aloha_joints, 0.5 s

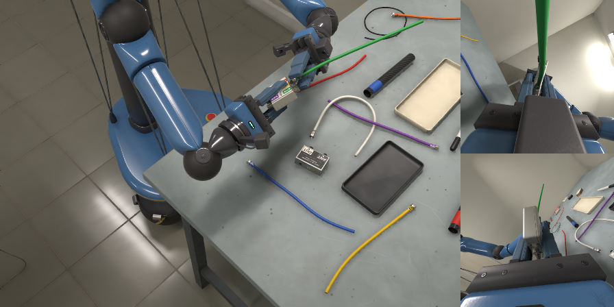R joints 20 25 48 94 -102 120, 568 -160 224, 16 98 12, 70 -3 -71, 24. L joints -15 17 61 106 -60 -55, 574 -108 224, 30 -94 13, -59 -8 80, 21. Torso joints 775. Base. Camera 876 -720 932, -35 44 -83, 79 61 -1
[-0.259, 0.290, 1.059, 1.854, -1.055, -0.968, 0.23, 0.346, 0.438, 0.834, 1.634, -1.780, 2.089, 0.26, 0.775, 0.000, 0.000, 0.000]

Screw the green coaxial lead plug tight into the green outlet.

[-0.244, 0.403, 0.804, 1.986, -1.249, -1.235, 0.23, 0.346, 0.438, 0.834, 1.636, -1.781, 2.089, 0.01, 0.775, 0.000, 0.000, 0.000]
